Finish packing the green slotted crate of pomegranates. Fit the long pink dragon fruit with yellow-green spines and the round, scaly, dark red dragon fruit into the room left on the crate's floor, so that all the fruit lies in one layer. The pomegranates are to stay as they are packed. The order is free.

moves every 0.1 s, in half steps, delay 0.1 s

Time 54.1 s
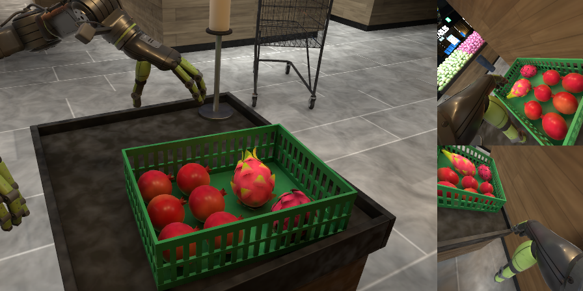C532 R418596357500600499596500471096t515488623i521606624m504606625r487607622l472604602e364556294 L477582425517599498402517511096t515519619i521387620m504386621r488386618l472390598e392564478

hold
hold
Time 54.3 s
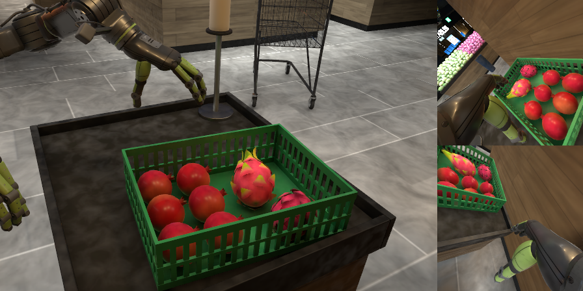C532 R418596357500600499596500471096t515488623i521606624m504606625r487607622l472604602e364556294 L477582425517599498402517511096t515519619i521387620m504386621r488386618l472390598e392564478

done
